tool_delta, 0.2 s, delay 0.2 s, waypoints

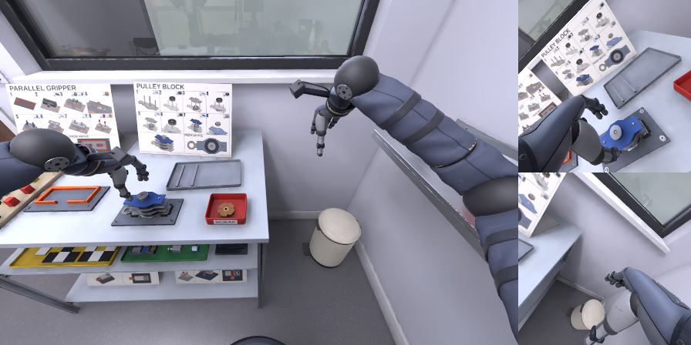R 172 290 470, 0 100 0, 11 0 99, 96, tips 15 -12 123, 21 106 124, 4 106 125, -13 107 122, -28 104 102. L -345 373 361, 0 100 0, 2 0 -100, 61, tips 15 -8 124, 23 -85 125, 7 -84 125, -10 -39 64, -21 -40 59. Base. Camera 493, 0 66 75, 100 0 0

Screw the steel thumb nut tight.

R500500500 L435507452500500531499t500499500i500500500m500500500r500500500l500500500 B500500500
